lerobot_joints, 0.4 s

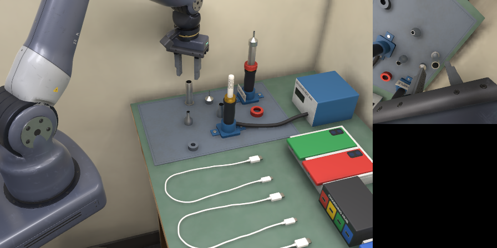R joints -10 46 77 0 57 -17, 558 89 114, 0 -1 -100, -46 89 0, 45. Torso joints 539. Base. Camera -59 -662 760, 47 59 -66, 77 -64 -2
{"j1.pos": -10.1, "j2.pos": 45.8, "j3.pos": 77.2, "j4.pos": -0.3, "j5.pos": 57.2, "j6.pos": -16.9, "grip.pos": 41, "t1.pos": 539.1, "forward.pos": 0.0, "left.pos": 0.0, "turn_left.pos": 0.0}

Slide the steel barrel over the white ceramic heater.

{"j1.pos": -10.0, "j2.pos": 48.1, "j3.pos": 77.1, "j4.pos": 0.5, "j5.pos": 55.0, "j6.pos": -17.4, "grip.pos": 30, "t1.pos": 539.1, "forward.pos": -0.1, "left.pos": 0.0, "turn_left.pos": 0.0}
